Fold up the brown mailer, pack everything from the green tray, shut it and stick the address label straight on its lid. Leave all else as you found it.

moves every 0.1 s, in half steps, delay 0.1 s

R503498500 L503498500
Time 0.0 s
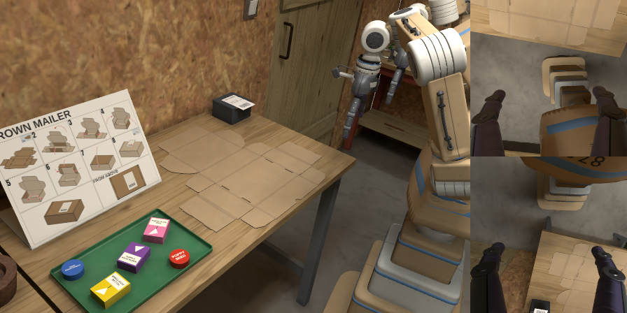C532 R634630563500600500452500412126t500426646i500574647e680564596 L588631506500600500548500588126t500575646i500426647e600564450

B501503499
B505511495
B511521490
B516530486
R495498494 B520538483
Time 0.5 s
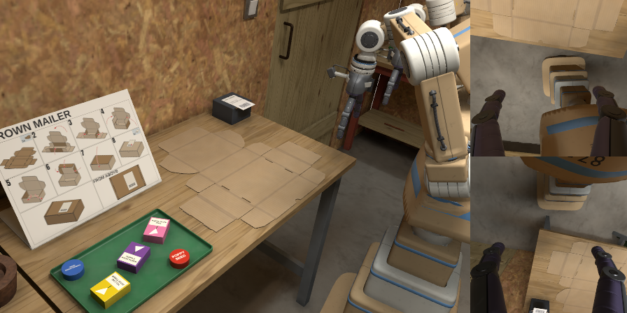C532 R629630560500600500450500413126t500426646i500574647e677564592 L582630504500600500550500587126t500575646i500426647e595564448

B524546479
B527552477
B529555475
B530557474
B529556474
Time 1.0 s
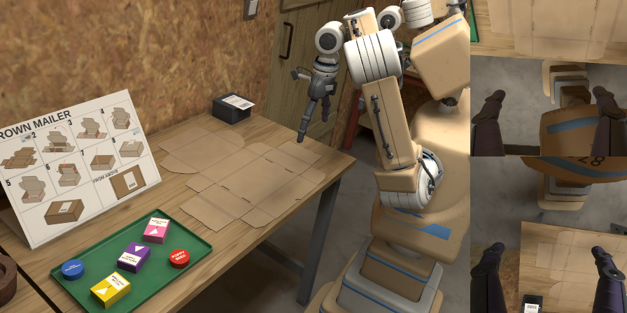C532 R608630547500600500443500418126t500426646i500574647e659564576 L556631495500600500557500582126t500575646i500426647e566564440

B528553476
B526549478
B522543480
B517535484
B513526489
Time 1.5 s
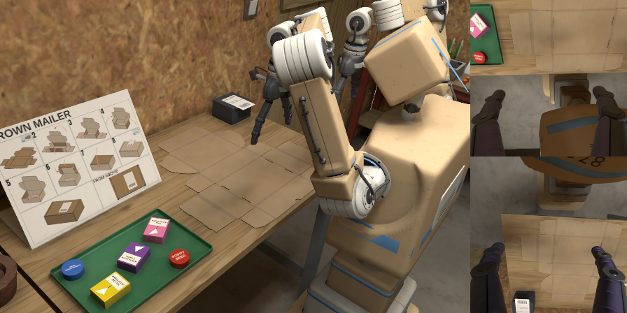C532 R585630536501600500436500423126t500426646i500574647e639564560 L529631489500600500564500577126t500575646i500426647e534564433

B508515494
hold
hold
hold
hold
